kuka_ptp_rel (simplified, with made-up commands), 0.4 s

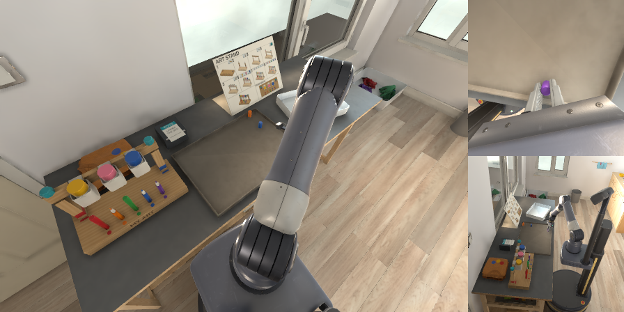R joints 55 60 82 16 39 -102, 369 -377 28, 14 10 -98, 57 -82 0, 18. Torso joints 527. Base. Camera 4 114 784, 51 -31 -80, -52 -86 0

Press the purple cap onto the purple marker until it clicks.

PTP_REL {A1 -1.87, A2 -7.26, A3 5.29, A4 -0.53, A5 1.58, A6 2.59}
GRIP(8.9)
